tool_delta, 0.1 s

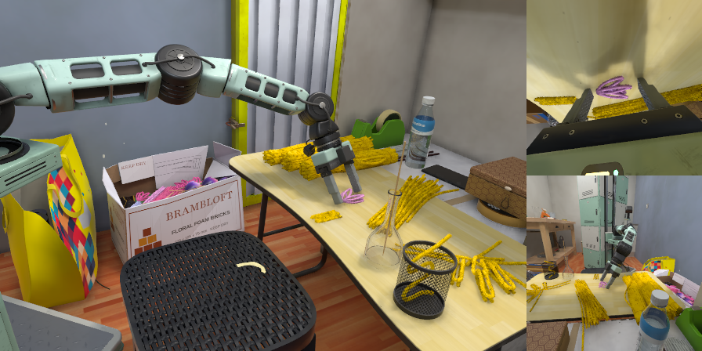R 224 461 878, 39 85 -36, 67 0 74, 80. Camera 956, 1 43 90, 100 -3 0

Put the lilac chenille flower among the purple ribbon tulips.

R500500500500500500460
